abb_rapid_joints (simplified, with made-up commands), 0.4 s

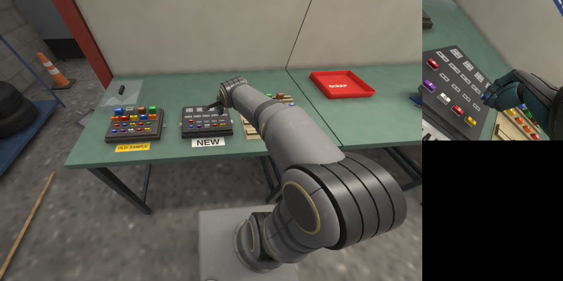R joints 4 -6 15 113 -12 31 19, 492 74 86, 10 -1 -99, 99 0 10, 1, tips 12 32 104, 21 44 106, 6 46 105. Torso joints 403. Base. Camera 15 153 505, 62 -5 -78, -8 -100 0
MoveAbsJ [4.4,-6.0,14.8,113.5,-12.2,30.7,18.7], v10, fine, tool0;
g_MoveTo 0.7;
Set_thumb [12.2,32.1,104.2];
Set_index [20.6,44.5,105.6];
Set_middle [5.5,46.4,104.9];
Set_torso [403.2];
Set_base [0.0,0.0,0.0];

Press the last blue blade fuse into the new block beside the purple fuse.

MoveAbsJ [0.0,0.0,25.6,109.3,-31.3,34.9,45.7], v300, fine, tool0;
g_MoveTo 0.0;
Set_thumb [14.4,44.7,99.5];
Set_index [18.8,37.5,103.7];
Set_middle [4.6,41.6,103.1];
Set_base [0.2,0.0,0.0];
